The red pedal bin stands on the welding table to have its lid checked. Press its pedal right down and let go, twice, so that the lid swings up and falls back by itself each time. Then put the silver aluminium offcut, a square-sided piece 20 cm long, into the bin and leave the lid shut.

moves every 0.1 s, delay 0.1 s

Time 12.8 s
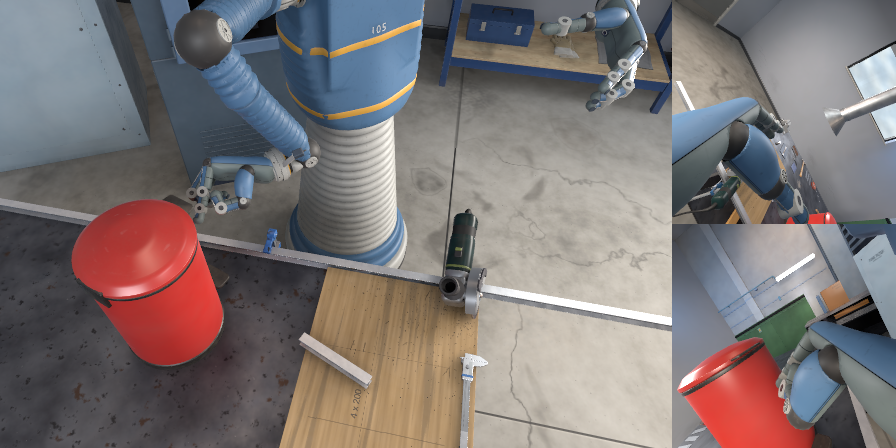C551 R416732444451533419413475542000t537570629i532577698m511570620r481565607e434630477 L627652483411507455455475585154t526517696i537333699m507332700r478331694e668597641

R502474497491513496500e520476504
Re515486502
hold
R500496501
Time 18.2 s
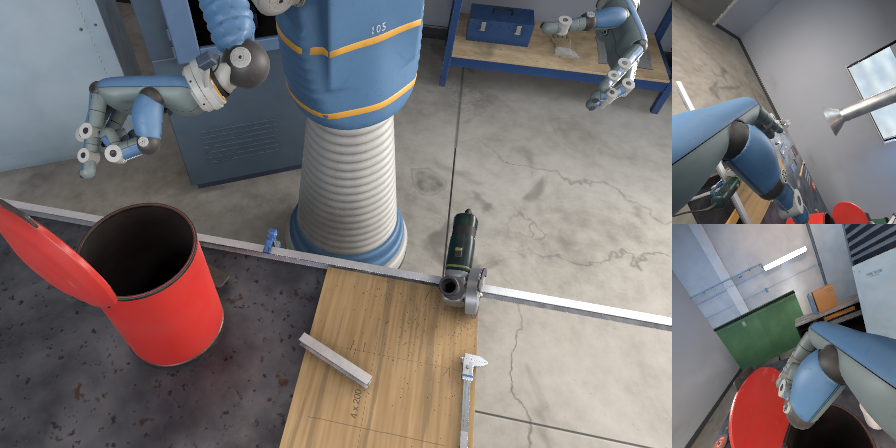C551 R399653404457552426410485542000t537570629i532577698m511570620r481565607e425569524 L627652483411507455455475586154t526517696i537333699m507332700r478331694e668597641

R555535500505477497500
R554535496505476497500
R555535494505475497500
R555535494505474497500
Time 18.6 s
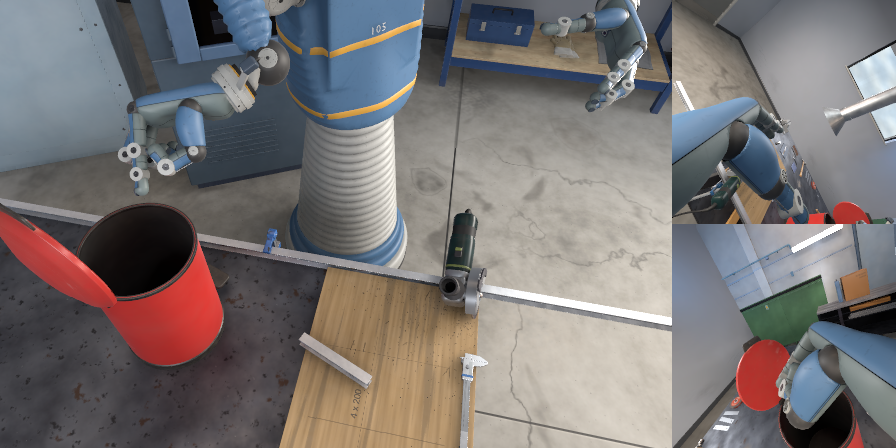C551 R418665402478556421403485517000t537570629i532577698m511570620r481565607e424569525 L626652482411507455455475585154t526517696i537333699m507332700r478331694e668597640

R555535494505473497500
R555535493504473497500
R555535492504473497500
R554536491504474497500e484520482
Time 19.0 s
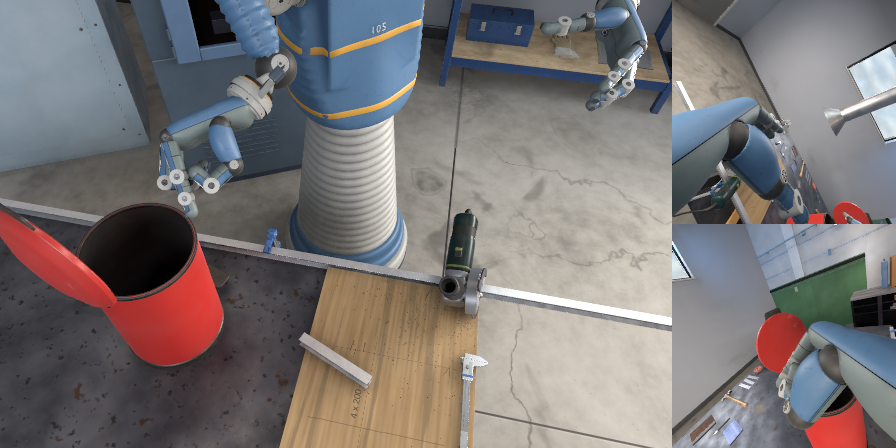C551 R437677399502560420402487488000t537570629i532577698m511570620r481565607e420572522 L627652483411507455454475585154t526517696i537333699m507332700r478331694e668597641

R554538491505473497500e483523479
R553541491505473497500
R551545492504474497500
R548550492504475497500
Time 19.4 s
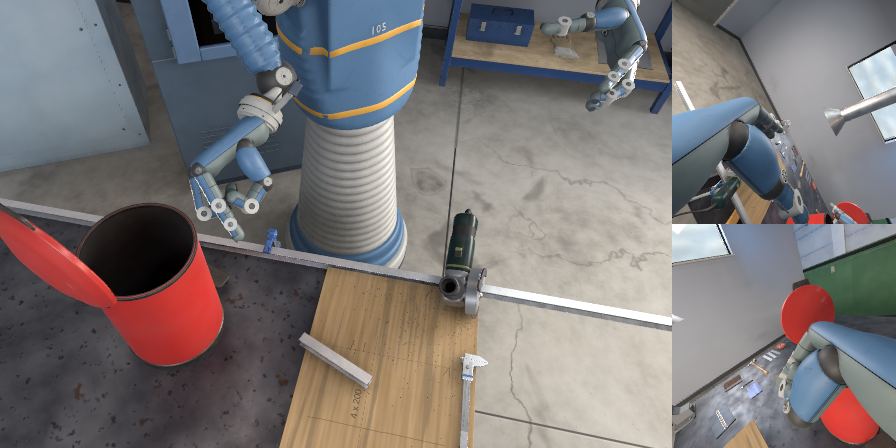C551 R455690395525564427409490460000t537570629i532577698m511570620r481565607e415579516 L626652482411507455454475585154t526517696i537333699m507332700r478331694e668597641

R543555493504476497500
R538559493503477497500
R532564495503479497500e477556464
R526567496503481497500
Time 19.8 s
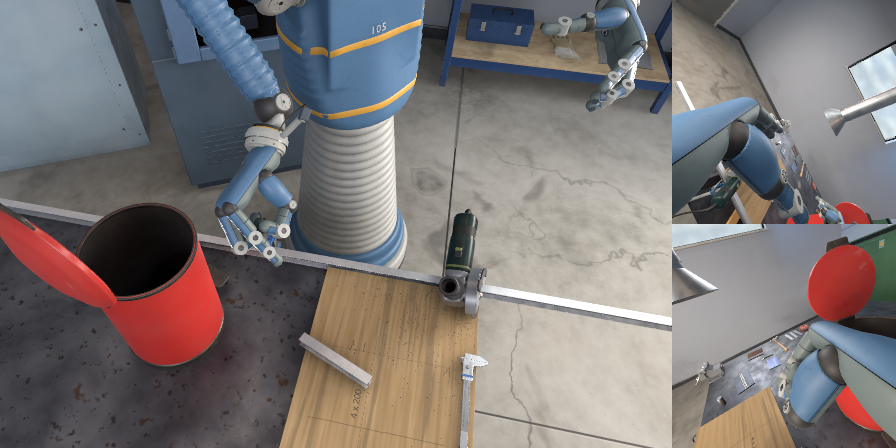C551 R469710393543566439422494438000t537570629i532577698m511570620r481565607e410592506 L627652482411507455454475585154t526517696i537333699m507332700r478331694e668597641

R519570497502483497500
R512571498502485498500
R507572500501488498500
R502573501501490498500
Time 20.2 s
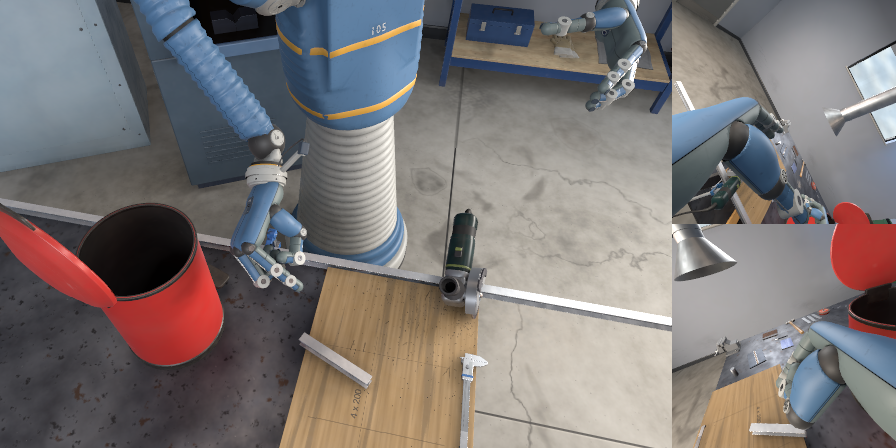C551 R476733392555567449434498425000t537570629i532577698m511570620r481565607e403611496 L626652482411507455454475585154t526517696i537333699m507332700r478331694e668597641

R499573501501492498500
R497572502501492499500
R496563502501493499500
R496552502501495500500
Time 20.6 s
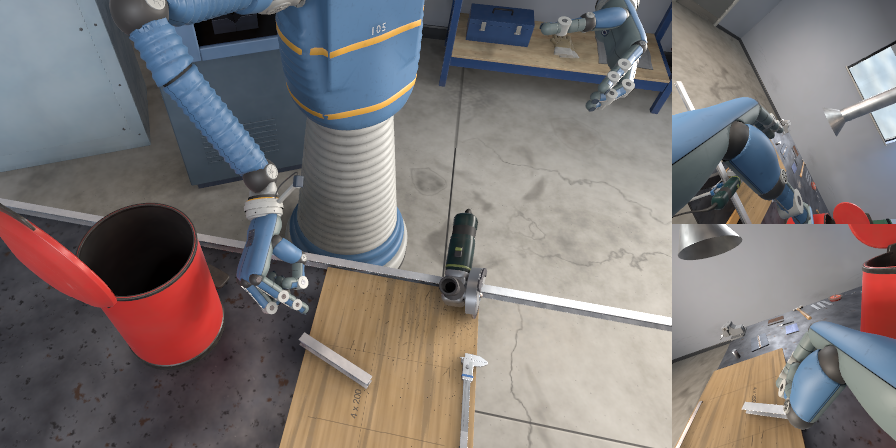C551 R477756392560567455441499419000t537570629i532577698m511570620r481565607e400631490 L626652482411507455454475585154t526517696i537333699m507332700r478331694e668597641

R496533502501497500500
hold
R498504502
hold
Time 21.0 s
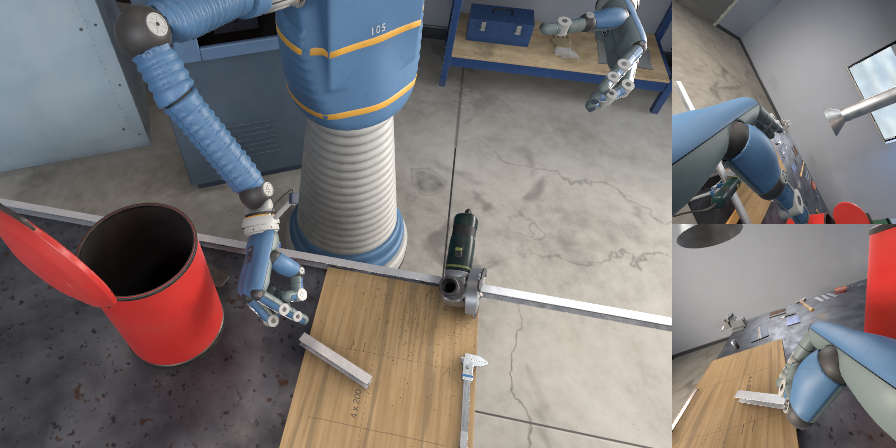C551 R476765392562566458443500418000t537570629i532577698m511570620r481565607e400637488 L626652482411507455454475585154t526517696i537333699m507332700r478331694e668597641

R499499502
hold
R499499501500500500500t499501503i499505501
Rt498497528i497527506
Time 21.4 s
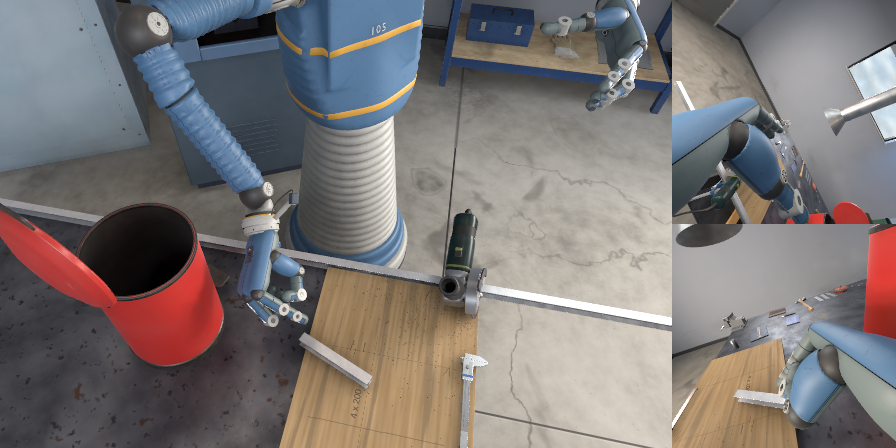C551 R476765392561567458443500418000t537571629i532577698m511570620r481565607e400637488 L627652483411507455454475585154t526517696i537333699m507332700r478331694e668597641

Rt494471560i495555506
R500497502t492434564i496571501
Rt492419539i498561494
Rt496445511i500538492
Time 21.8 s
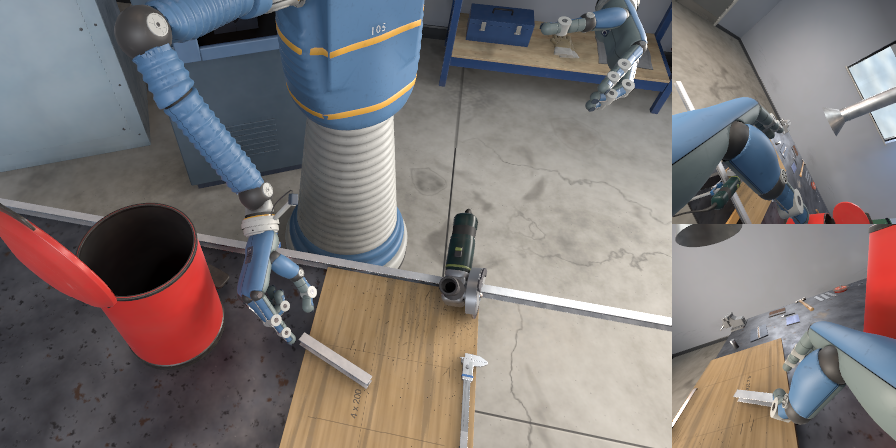C551 R476765392561567458443500418072t528512700i526650702m511570620r481565607e400638488 L626652483411507455455475585154t526517696i537333699m507332700r478331694e668597641

Rt498472497i500517495
Rt499489497
hold
hold
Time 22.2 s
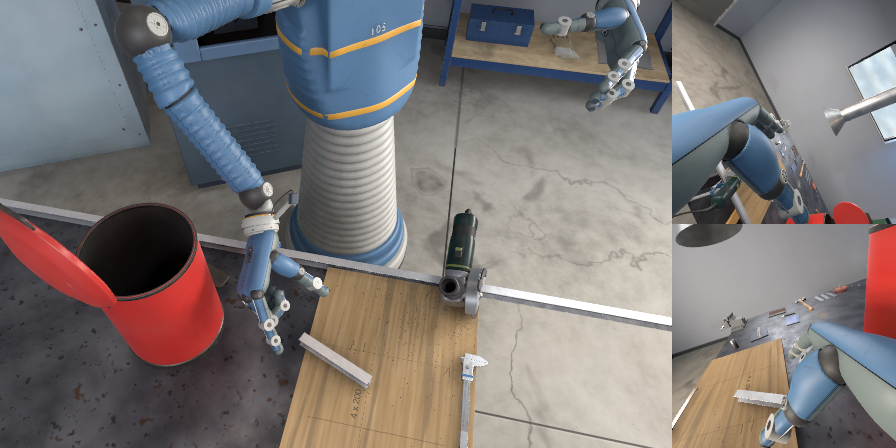C551 R476765392561567458443500418109t526484696i527667697m511570620r481565607e400638488 L626652483411507455455475585154t526517696i537333699m507332700r478331694e668597641

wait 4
R502508499t500512502i500485503
R504518496t500519502i500479503
R505526494
R504528494t500511500i500488500
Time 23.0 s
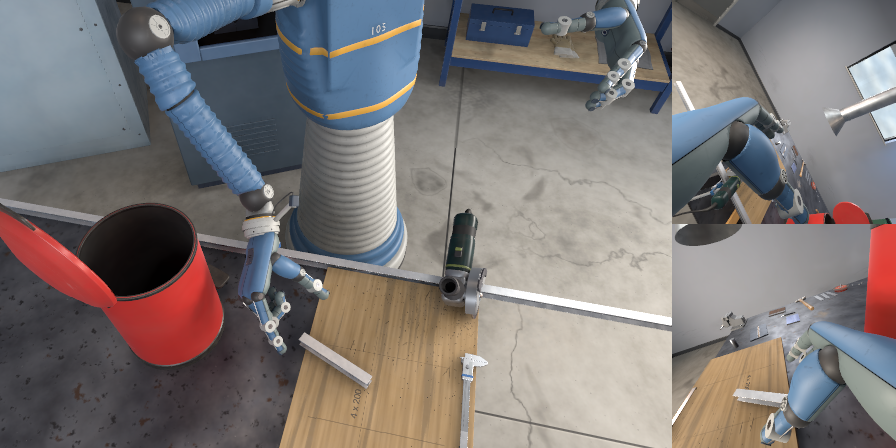C551 R477769391561567458443500418087t526497698i527650700m511570620r481565607e403641486 L626652483411507455454475585154t526517696i537333699m507332700r478331694e668597641

R503527496t500511500i500489500
R502525498t500512500i500489500
R501522499499500501500t500512500i500489500
R500520501t500510500i500489500
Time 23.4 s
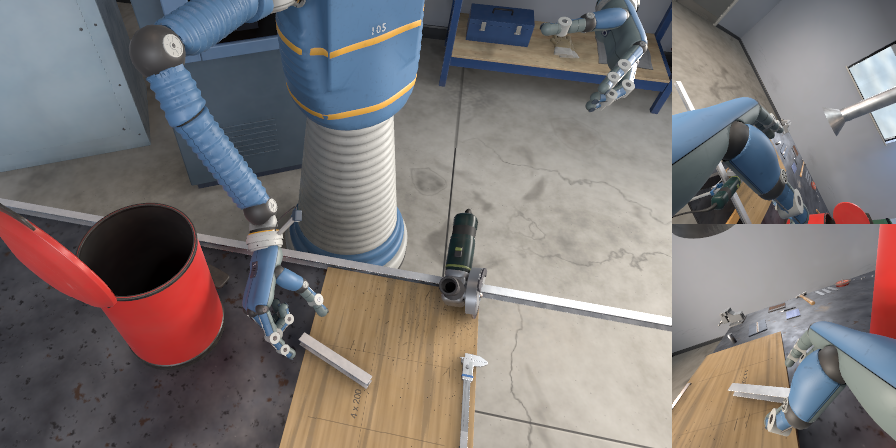C551 R478778389562567458443501418066t526511698i527636700m511570620r481565607e407648482 L626652482411507455454475585154t526517696i537333699m507332700r478331694e668597641

R500519501t500509500i500489500
R500517502t500509500i500488500
R501511501t500509500i500488500
R500505502t500509500i500495500
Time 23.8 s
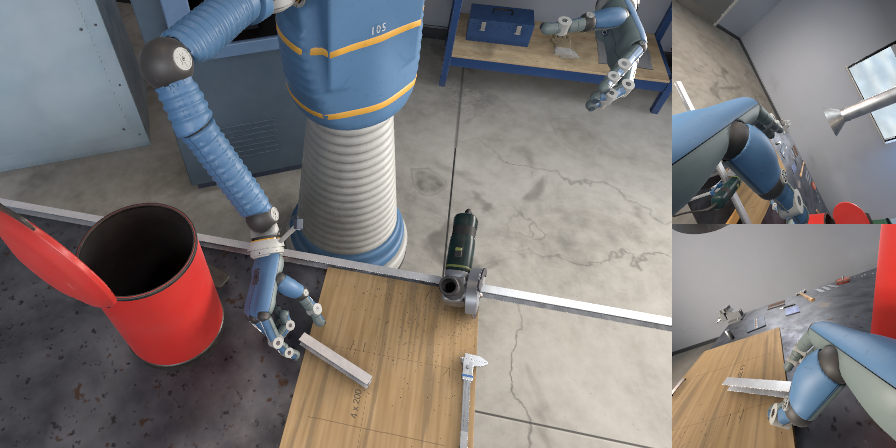C551 R478785389561567458444500417048t526523698i527622700m511570620r481565607e410652481 L626652483411507455454475585154t526517696i537333699m507332700r478331694e668597641

Rt500509500i500495500
Rt500501499i500495499r500500499
Rt501510498i502484497m500500496r500500496
Rt500503500i500497500m500501500r500500499
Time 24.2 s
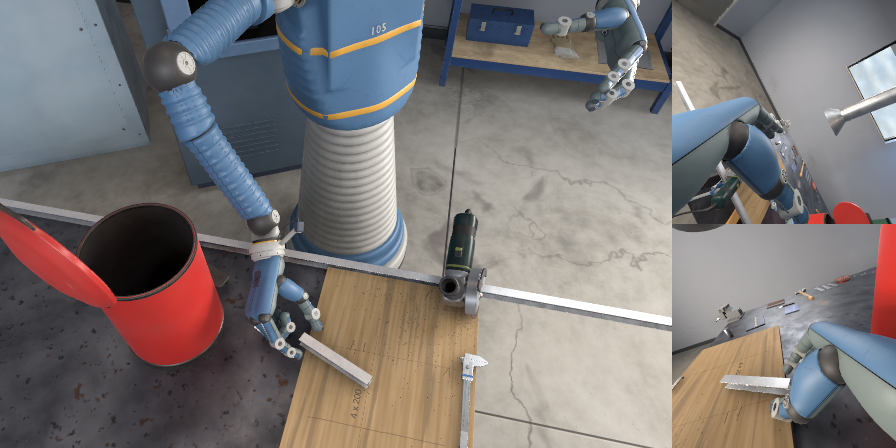C551 R478786389561567458443500418036t527530698i527615700m511570619r481565606e411653480 L626652483411507455455475585154t526517696i537333699m507332700r478331694e668597641

Rt501514499i501491499m500500498r500500498
Rt499499501i498507501m500500503r500500502
R500497501
Ri499507501
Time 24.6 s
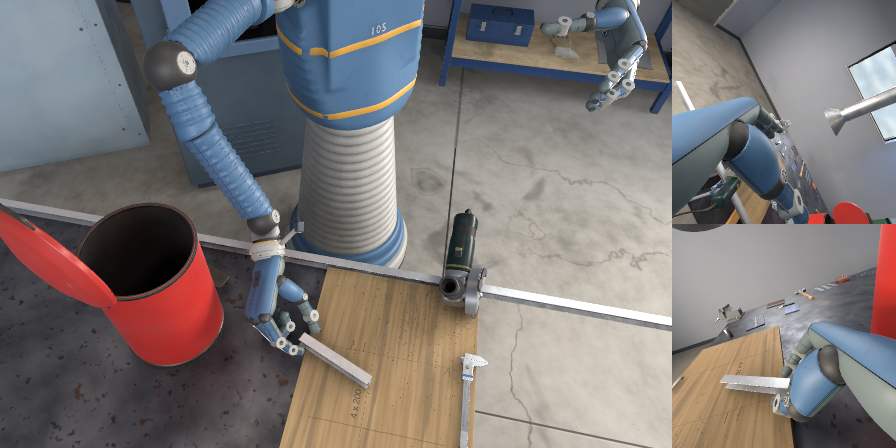C551 R478786389561567458443500418025t527539697i528610699m511570618r481565605e411653480 L626652482411507455455475585154t526517696i537333699m507332700r478331694e668597641

hold
hold
hold
Rt500507500i500495500
hold
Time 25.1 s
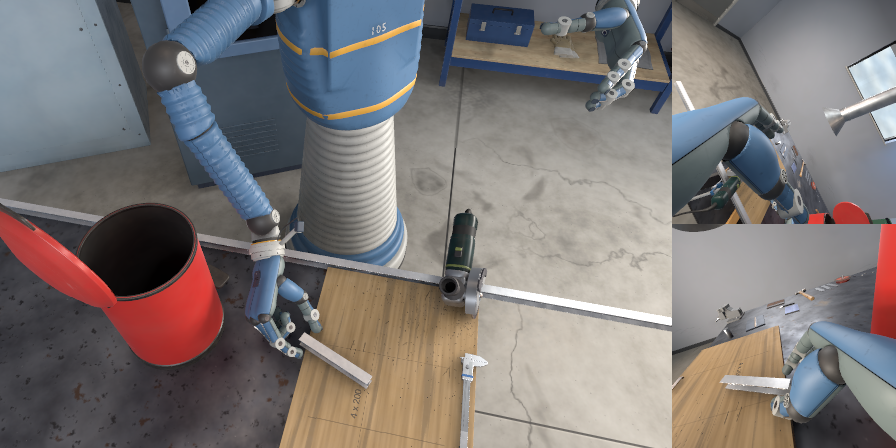C551 R478786389561567458443500418031t526536698i527614700m511570620r481565606e411653480 L626652483411507455455475585154t526517696i537333699m507332700r478331694e668597641

Ri500495500
Rt500505500i500495500
Rt500504500i500495500
Rt500504500i500495500
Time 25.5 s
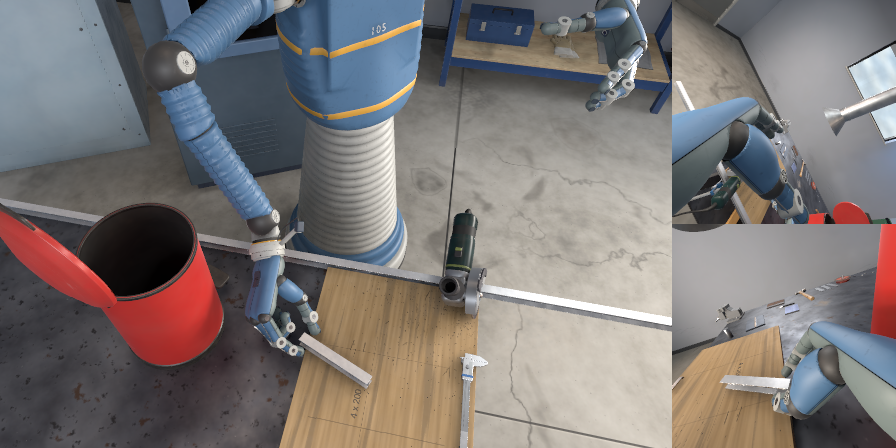C551 R478786389561567458443500418019t526543698i528608700m511570620r481565606e411653480 L626652483411507455455475585154t526517696i537333699m507332700r478331694e668597641

Rt500504500i500495500
Rt500504500i501495500
Rt500504500i501494500
Rt500504500i501494500
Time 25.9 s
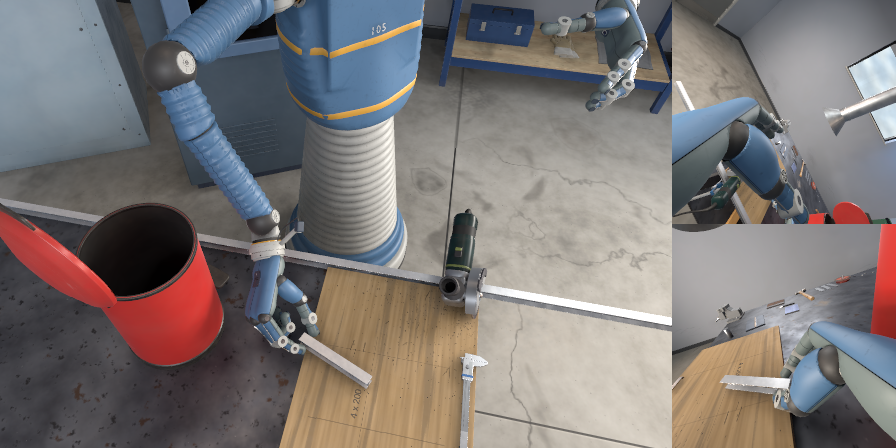C551 R478786389561567458443500418012t526548698i529602700m511570620r481565606e411653480 L626652483411507455455475585154t526517696i537333699m507332700r478331694e668597641

Rt500504500i500495500
Rt500504500i500495500
Rt500505500i500499500
Rt500506498i501493498m500500499
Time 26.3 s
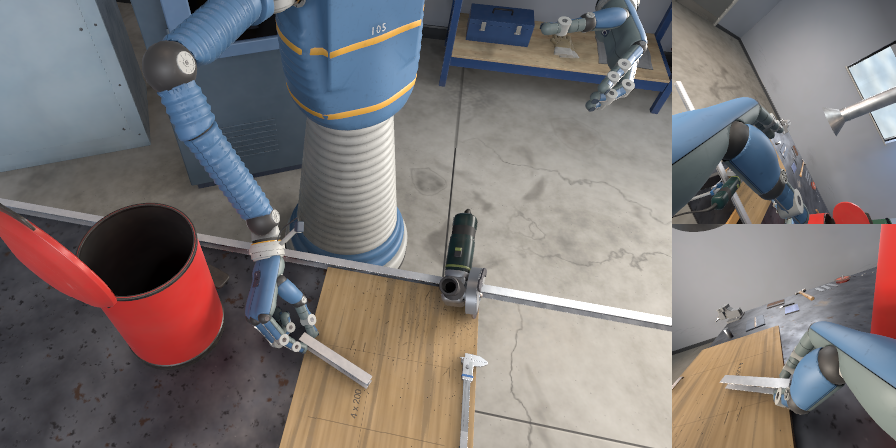C551 R478786389561567458443500418006t527551698i529598701m511570620r481565606e411653480 L626652483411507455455475585154t526517696i537333699m507332700r478331694e668597641

Rt501517495i503482494m500500495r500500496
Rt503527490i505471489m500499495r500500495
Rt503530489i505470488m500499495r500500495
Rt502521493i504479492m500500495r500500495
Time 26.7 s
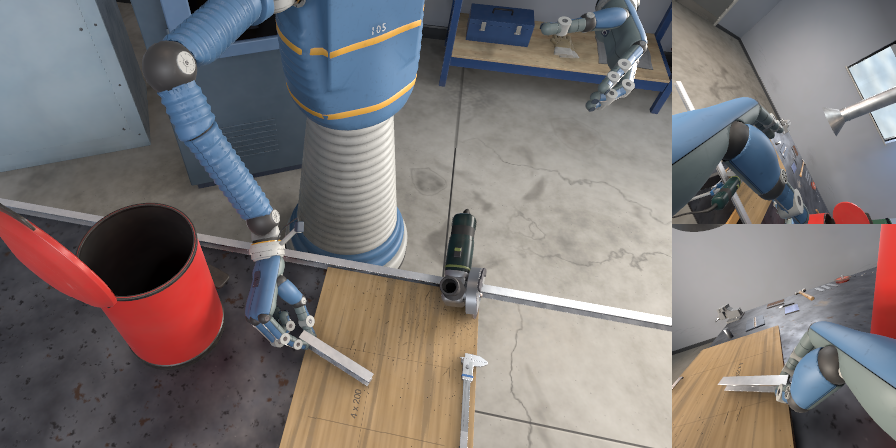C551 R478786389561567458443500418000t527561695i530589698m511569615r481565602e411653480 L626652482411507455455475585154t526517696i537333699m507332700r478331694e668597641

Rt501513496i502485495m500500495r500501495
Rt501506498i502491497m500500495r500501496
Rm500500495r500501496
Rt500504499i501492497m500500495r500501496
